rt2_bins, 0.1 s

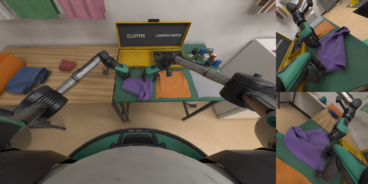R 512 -85 17, 0 2 -100, 5 100 2, 48, tips 15 15 124, 21 78 125, 4 78 125, -13 79 122, -28 81 109. L 522 98 22, 0 0 -100, -12 99 0, 0, tips 11 -41 121, 22 -47 125, 4 -56 123, -13 -47 122, -28 -49 109. Base. Head 0 57. Camera 90 0 568, 50 0 -87, 0 -100 0

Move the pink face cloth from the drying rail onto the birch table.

0 129 128 126 128 128 128 127 128 128 128 128 128 128 128 128 128 128 128 128 128 128 128 128 128 128 128 128 128 255 128 128 128 128 128 128 128 128 128 128 128 128 128 128 128 128 128 128 128 128
